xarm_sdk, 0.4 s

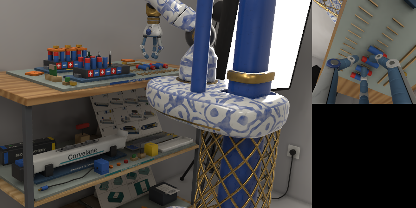R 461 -171 944, -1 0 -100, 100 1 -1, 30, tips 0 -23 147, 20 12 147, -20 11 147. Base. Camera -839 1209 1186, 65 -72 -24, -73 -68 5
arm.set_servo_cartesian([460.9, -171.0, 944.0, -179.2, -0.1, 90.4])
arm.set_gripper_position(177)
arm.move_thumb(0.0, -23.1, 146.7)
arm.move_index(19.8, 11.6, 146.8)
arm.move_middle(-19.6, 11.1, 146.5)
base.move(0.0, 0.0, 0.0)

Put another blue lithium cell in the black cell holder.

arm.set_servo_cartesian([462.1, -175.9, 933.3, -179.5, 0.2, 89.7])
arm.set_gripper_position(178)
arm.move_thumb(0.0, -23.2, 146.7)
arm.move_index(19.5, 11.1, 146.8)
arm.move_middle(-19.2, 10.8, 146.4)
base.move(0.1, 0.0, 0.0)
